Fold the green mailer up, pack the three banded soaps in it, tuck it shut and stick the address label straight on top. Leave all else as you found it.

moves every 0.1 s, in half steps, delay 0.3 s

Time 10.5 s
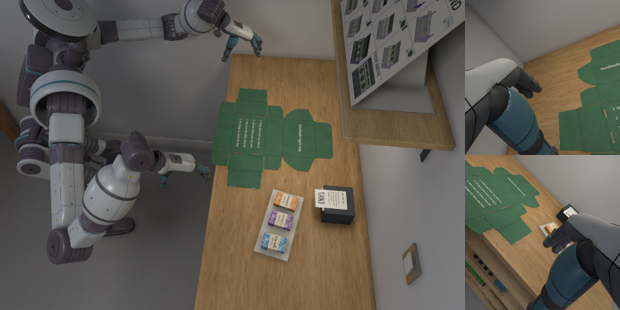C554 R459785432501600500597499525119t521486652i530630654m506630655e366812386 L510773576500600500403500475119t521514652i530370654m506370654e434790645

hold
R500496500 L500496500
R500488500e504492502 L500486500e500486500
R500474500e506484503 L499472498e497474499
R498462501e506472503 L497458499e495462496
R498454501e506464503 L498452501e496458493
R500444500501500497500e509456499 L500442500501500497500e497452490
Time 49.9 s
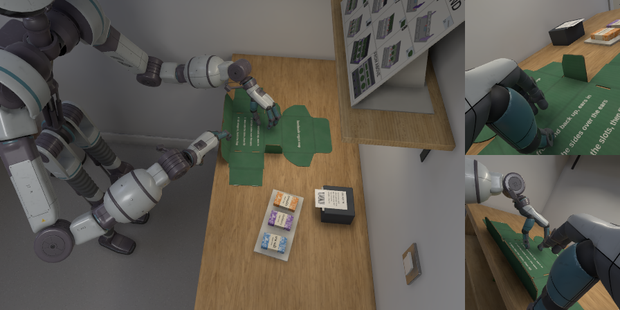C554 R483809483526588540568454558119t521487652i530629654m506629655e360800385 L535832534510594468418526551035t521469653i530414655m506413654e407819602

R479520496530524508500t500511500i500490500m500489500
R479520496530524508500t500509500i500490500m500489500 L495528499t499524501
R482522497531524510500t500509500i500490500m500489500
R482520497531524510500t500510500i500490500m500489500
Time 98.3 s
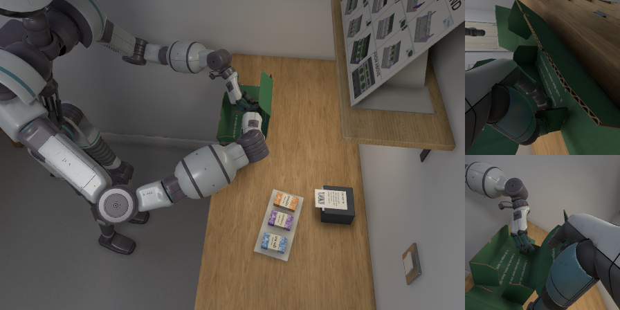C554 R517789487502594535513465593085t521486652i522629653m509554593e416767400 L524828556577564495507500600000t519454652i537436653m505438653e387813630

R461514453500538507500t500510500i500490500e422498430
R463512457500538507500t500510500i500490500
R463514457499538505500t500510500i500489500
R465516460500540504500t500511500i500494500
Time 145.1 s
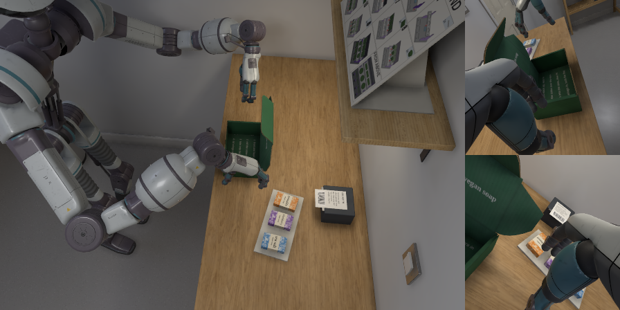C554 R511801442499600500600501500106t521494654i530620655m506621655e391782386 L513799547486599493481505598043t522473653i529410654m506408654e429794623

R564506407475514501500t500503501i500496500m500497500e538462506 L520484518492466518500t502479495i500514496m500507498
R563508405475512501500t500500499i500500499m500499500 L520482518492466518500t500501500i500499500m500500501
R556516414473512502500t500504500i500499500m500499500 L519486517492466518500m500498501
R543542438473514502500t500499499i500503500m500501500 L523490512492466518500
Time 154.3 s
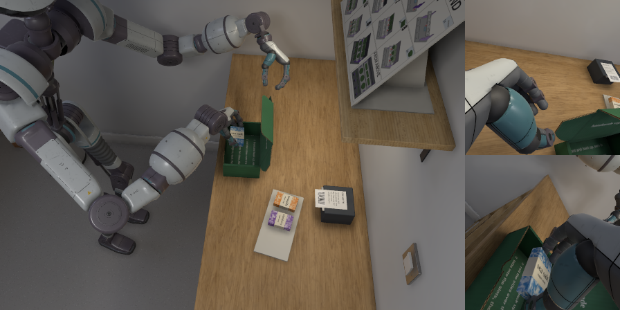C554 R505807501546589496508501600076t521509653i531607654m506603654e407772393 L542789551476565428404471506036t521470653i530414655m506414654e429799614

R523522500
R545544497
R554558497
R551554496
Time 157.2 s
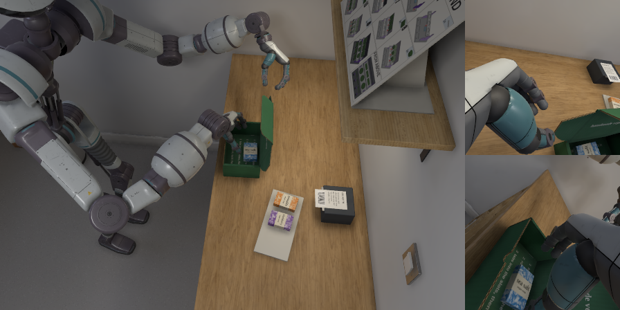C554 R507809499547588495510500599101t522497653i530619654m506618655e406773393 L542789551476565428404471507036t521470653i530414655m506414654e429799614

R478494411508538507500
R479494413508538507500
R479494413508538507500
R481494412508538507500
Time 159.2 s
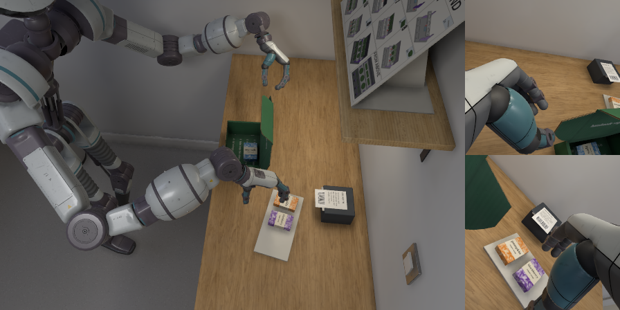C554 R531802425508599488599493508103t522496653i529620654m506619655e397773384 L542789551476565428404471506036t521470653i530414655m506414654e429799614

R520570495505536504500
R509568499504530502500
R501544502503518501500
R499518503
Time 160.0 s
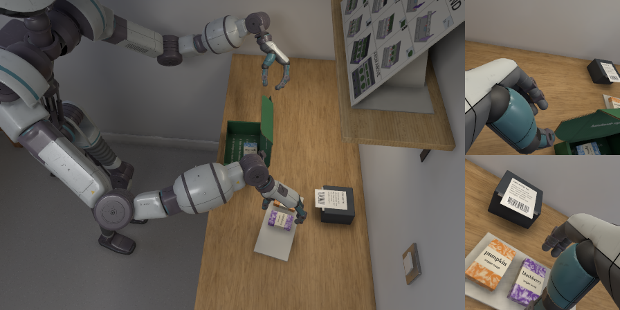C554 R545818421498600496594501466103t522496653i530620654m506619655e410776400 L542789551476565428404471506036t521470653i530414655m506414654e429799614

R500526500
R499550498e494512506
R499562498e494516506
R502544499
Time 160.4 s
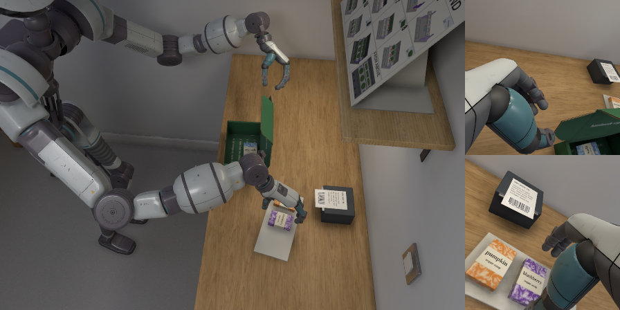C554 R545818421498600495594500466103t522496653i530620654m506619655e410776401 L542789551476565428404471506036t521470653i530414655m506414654e429799614

R500532500
R498518501
R500506500
hold
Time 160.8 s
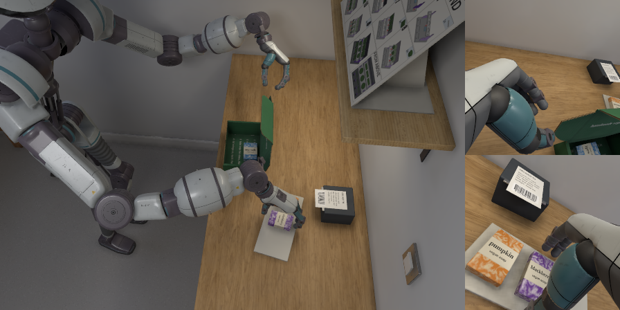C554 R545828421498600495594501466103t522496653i530620654m506619655e409779402 L542789551476565428404471506036t521470653i530414655m506414654e429799614

R500502500
hold
Rt500501500i500498500m500499500
Rt500505500i500494500m500495500
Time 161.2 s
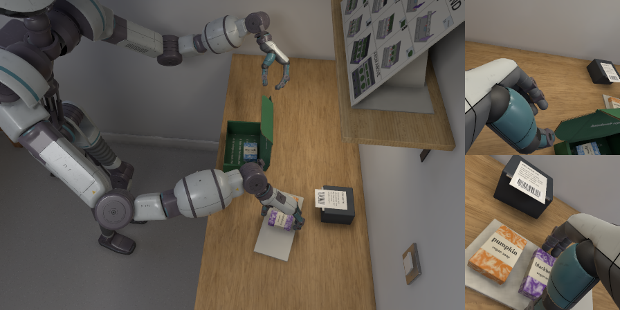C554 R545831421498600495594500466103t522496653i530620654m506619655e409780403 L542789551476565428404471506036t521470653i530414655m506414654e429799614

Rt500508500i500491500m500492500
Rt500510500i500490500m500490500
Rt500511500i500490500m500489500
Rt500504500i500494500m500495500
Rt500499500i500499500m500500499
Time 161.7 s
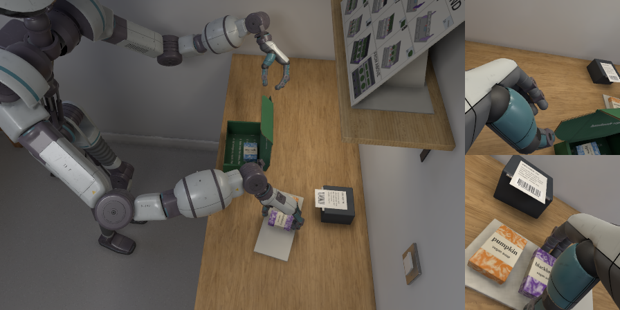C554 R545831421498600495594500466090t522502653i529612654m506613655e409780403 L542789551476565428404471506036t521470653i530414655m506414654e429799614

Rt500507500i500496500m500499499
Rt500515500i500492500m500497499
Rt500519500i500489500m500495500
R500498500m500494500
R500482500t501518500i500487500m500492500
R500464500t501518499
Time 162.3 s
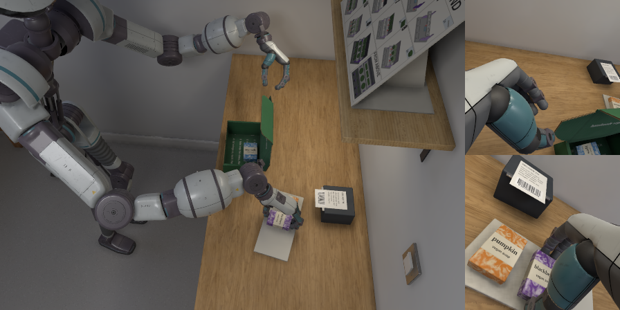C554 R545831421498600495594500466079t522508653i529607654m506608654e409780403 L542789551476565428404471506036t521470653i530414655m506414654e429799614

R500438500500498500500
R497426502500496500500
R489430504500486500500
R478446506500476500500
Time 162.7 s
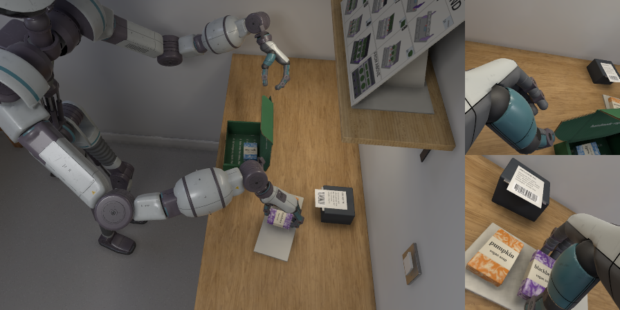C554 R545826421498600495594500466079t522508654i530606655m506607655e409779402 L542789551476565428404471506036t521470653i530414655m506414654e429799614

R469460506501466502500e476484459
R466464508501462502500e472482456
R466466508501460502500
R462472510501460502500
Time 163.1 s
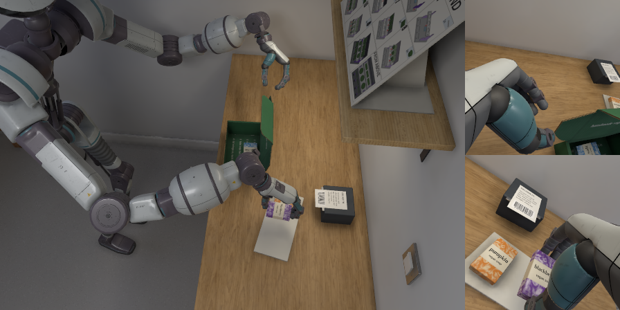C554 R542813422499600494598500478079t522508653i530606655m506607655e408775397 L542789551476565428404471506036t521470653i530414655m506414654e429799614

R459480512503460501500
R455488514503460501500
R453496515503460501500
R453496515501460502500
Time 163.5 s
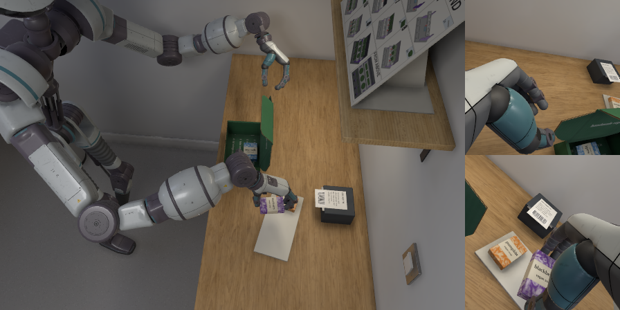C554 R535806424500600494600500507079t522508653i530606655m506607655e402772389 L542789551476565428404471506036t521470653i530414655m506414654e429799614

R452498514501460502500
R452496516501460502500
R451498515501460502500
R453496515504458502500
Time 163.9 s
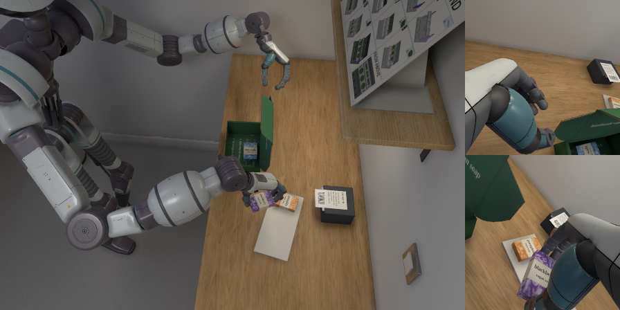C554 R525805427502600494594500535079t522508653i530606655m506607655e396772382 L542789551476565428404471506036t521470653i530414655m506414654e429799614

R455498519504460502500
R459498524501460502500
R462500529501460502500
R466498534501460502500
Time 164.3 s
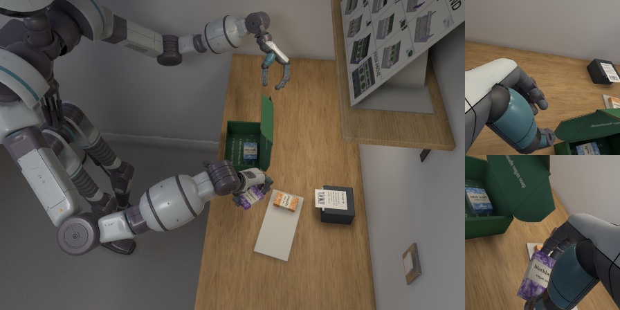C554 R515804430504600495580500561079t522508653i530606655m506607655e390772378 L542789551476565428404471506036t521470653i530414655m506414654e429799614

R467498535501460502500
R467496535501460502500
R466496534501460502500
R467498535501460502500
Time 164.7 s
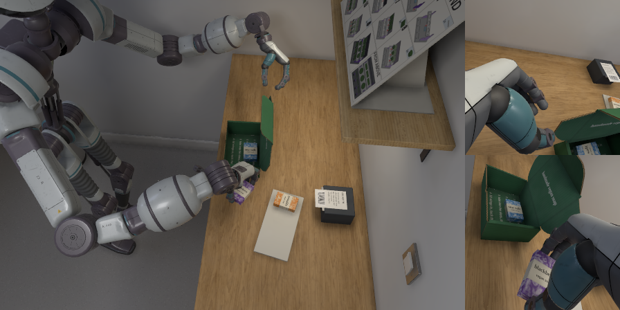C554 R508804436505600496562500578079t522508653i530606655m506607655e389772377 L542789551476565428404471506036t521470653i530414655m506414654e429799614

R467498535501460502500
R468498537501460502500
R471498542501464502500e521496513
R480502553501468502500e527498519
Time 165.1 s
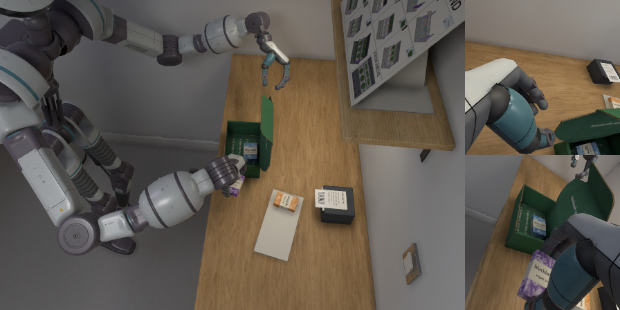C554 R501803444506600498534500594079t522508653i530606655m506607655e390772378 L542789551476565428404471506036t521470653i530414655m506414654e429799614

R497504574501480502500e538504533
R512504597499490503500e548510546
R522504610e553510555
R524506613e553510559
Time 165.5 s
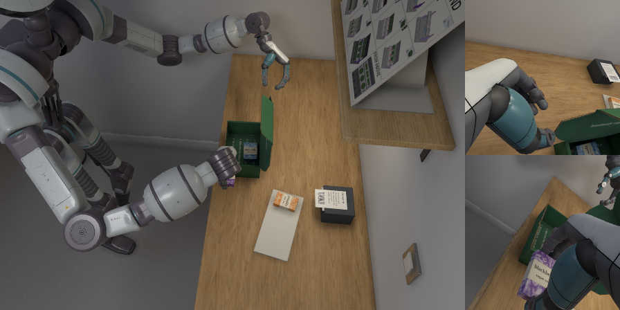C554 R495803453506600500510500600079t522508653i530606655m506607655e394771381 L542789551476565428404471506036t521470653i530414655m506414654e429799614

R524506613e550510561
R523506611e549510564
R523506607e545508566
R523504600e541506562
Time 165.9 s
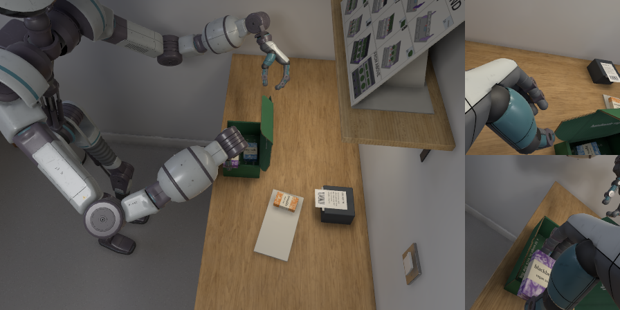C554 R500804476504600499507501600079t522508653i530606655m506607655e405773392 L542789551476565428404471506036t521470653i530414655m506414654e429799614

R515502574e529502546
R508504542
R504500514
hold
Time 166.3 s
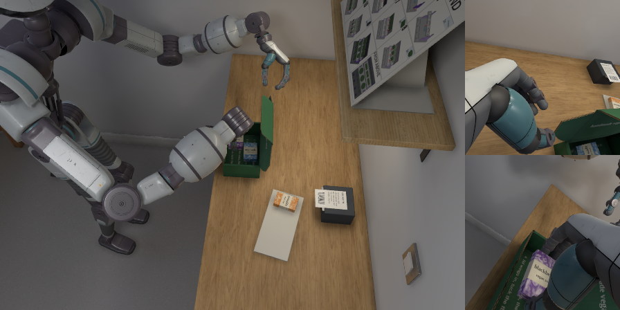C554 R504805498504600499507501600079t522508653i530606655m506607655e415775406 L542789551476565428404471506036t521470653i530414655m506414654e429799614

R499500498502500499500
hold
hold
hold
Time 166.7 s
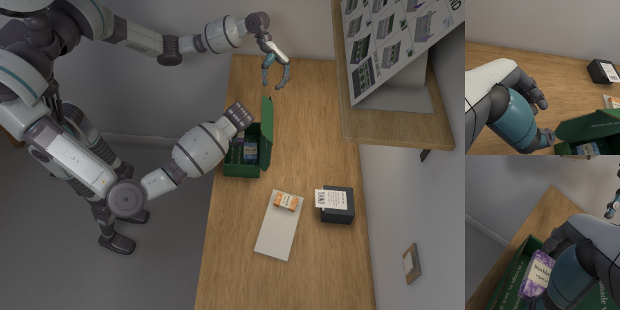C554 R505806501504600499507501600079t522508653i530606655m506607655e417775409 L542789551476565428404471506036t521470653i530414655m506414654e429799614

R496530500
R491560501
R488580500
R493572500
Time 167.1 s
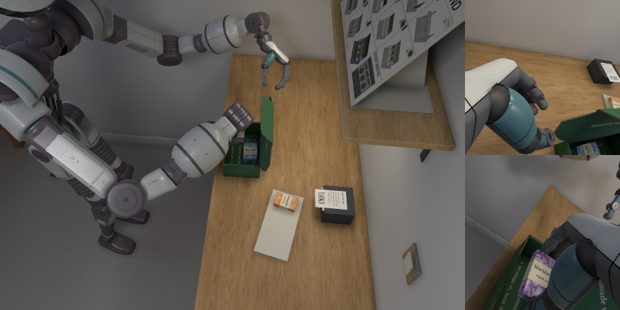C554 R505806501505600499507500600079t522508653i530606655m506607655e417775409 L542789551476565428404471506036t521470653i530414655m506414654e429799614

R496566500
R498558501
R506544499
R512530497
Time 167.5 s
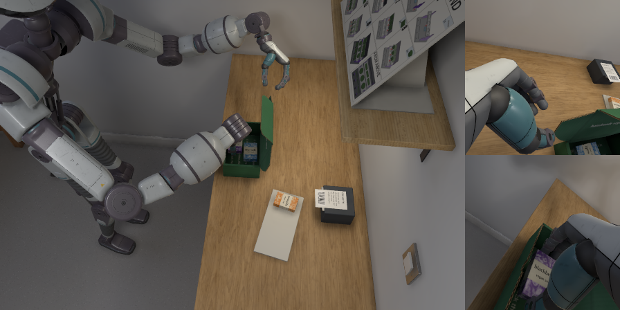C554 R504820501505600499507500600079t522508653i530606655m506607655e413781410 L542789551476565428404471506036t521470653i530414655m506414654e429799614

R512520500
R505516501
R503508501
hold
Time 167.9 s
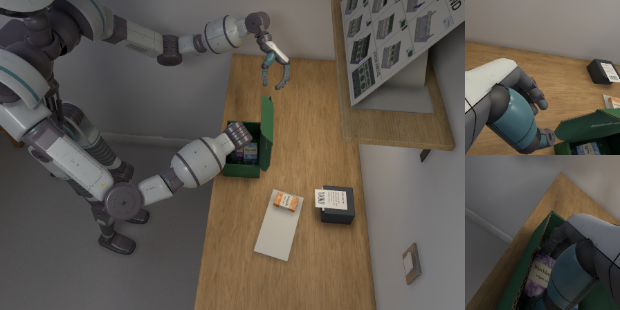C554 R505830501505600499507500600079t522508653i530606655m506607655e412785412 L542789551476565428404471506036t521470653i530414655m506414654e429799614

hold
hold
Rt501514500i500491500m500495500
R500496500t500505500i500497500m500498500
R498490501t500499500i500501500m500501500
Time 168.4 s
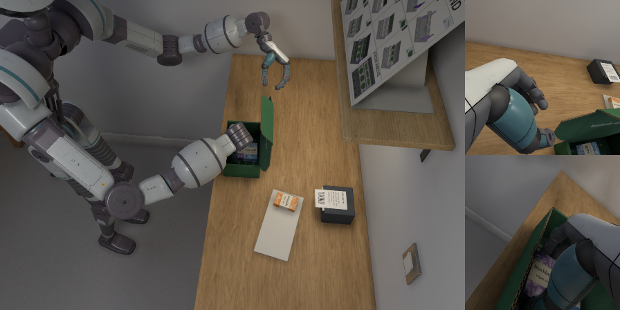C554 R506832501505600500507500600079t522508653i530606655m506607655e412785413 L542789551476565428404471506036t521470653i530414655m506414654e429799614

R497482499
R496464500i500501500m500501500
R494442501t500499500i500501500m500501500e509476483
R497418502t500497500i500503500m500503500
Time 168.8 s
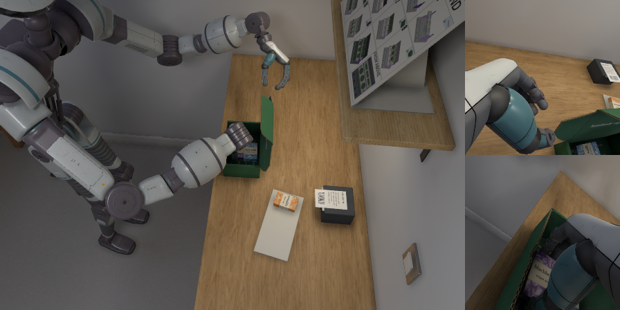C554 R505830501505600499507500600082t522506653i530608655m506608655e412785413 L542789551476565428404471506036t521470653i530414655m506414654e429799614

R498410497t500494500i500507500m500507500
R496418477500502500500t500492500i500510500m500509500
R491434452499504498500t500493500i500508500m500508500
R483460422500504496500
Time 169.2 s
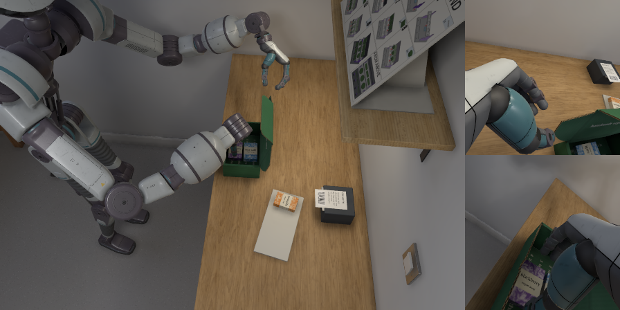C554 R504817501505600499507500600086t522504653i530610655m505611655e414781410 L542789551476565428404471506036t521470653i530414655m506414654e429799614

R474480399499506494500
R470492388499506494500
R470492388499506494500e434490423
R471492390499508494500
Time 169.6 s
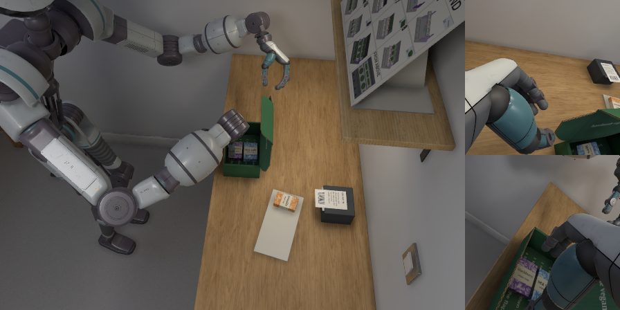C554 R502805490508600499510500600103t522496653i530619655m505620655e412776402 L542789551476565428404471507036t521470653i530414655m506414654e429799614

R474492392497508495500
R493496396498506497500
R518494399499506494500
R544494405499508494500
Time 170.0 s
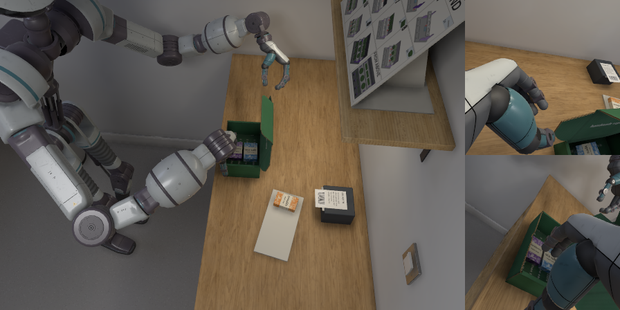C554 R496803466513599497516501599103t522496653i530619655m505620655e398775386 L542789551476565428404471506036t521470653i530414655m506414654e429799614

R562496408497508495500
R572494412497506495500
R576494419496506493500
R585498435498508492500e540476516
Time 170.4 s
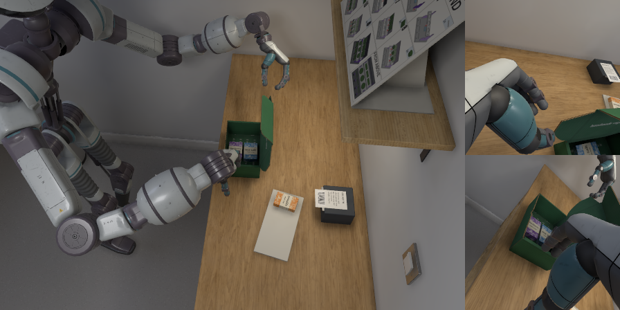C554 R501802445517598496520501598103t522496653i530619655m505620655e390772378 L542789551476565428404471506036t521470653i530414655m506414654e429799614

R598498450498508492500e556474528
R606500464496508493500
R608502479495508491500
R601500511497508490500
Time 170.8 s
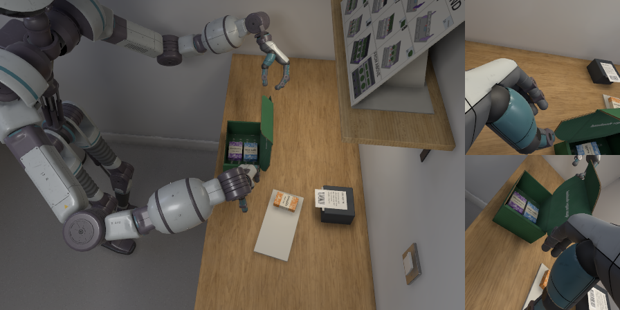C554 R518801429521598494525500597103t522496653i530619655m505620655e396768380 L542789551476565428404471506036t521470653i530414655m506414654e429799614

R589502538497508490500
R575510565495508491500
R562520575495508491500
R540550560497506490500
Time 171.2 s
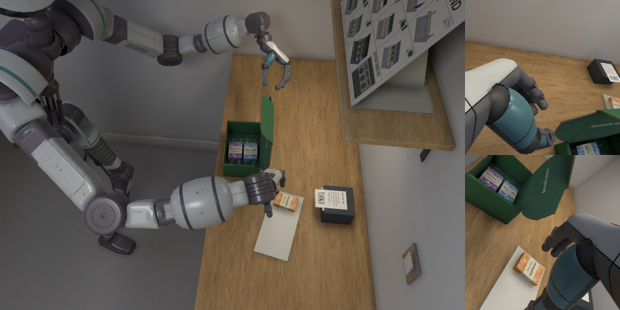C554 R539802427525597492530500595103t522496653i530619655m505620655e410763390 L542789551476565428404471506036t521470653i530414655m506414654e429799614

R520576535497506490500e497534523
R505572513498506492500
R500546504
R498522501
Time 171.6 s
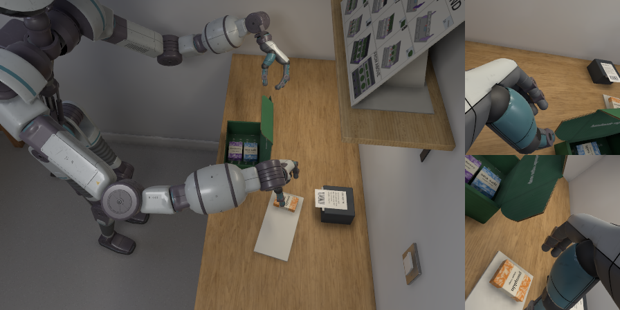C554 R550809439529595488535501594103t522496653i530619655m505620655e419764402 L542789551476565428404471506036t521470653i530414655m506414654e429799614

hold
hold
hold
R502526499t500501500i500499500m500499500
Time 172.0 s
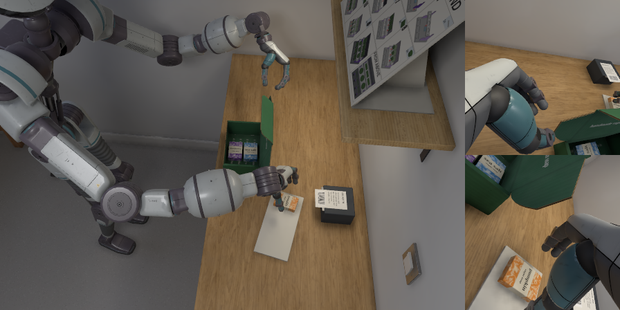C554 R550817440531594487537500593103t522496653i530619655m505620655e417769403 L542789551476565428404471506036t521470653i530414655m506414654e429799614

R502550496t500505500i500495500m500496500
R502560496t500508500i500492500m500492500
R503548498t500510500i500490500m500490500
R501532502t499510500i500490500m500489500
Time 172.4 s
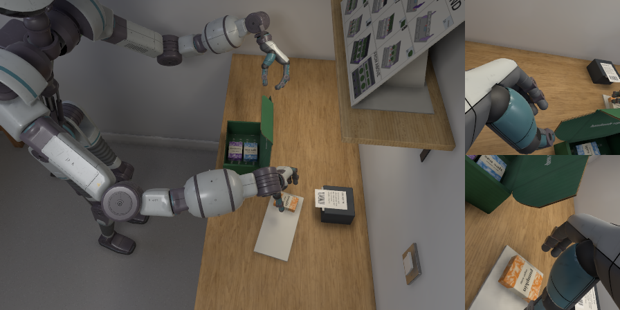C554 R551819440532594487537500593103t522496653i530619655m505620655e417769404 L542789551476565428404471506036t521470653i530414655m506414654e429799614

R498518501t500502500i500499500m500500499
R500504500t500508500i500495500m500498499
Rt500501500i500498500m500497500
Rt500503500i500497500
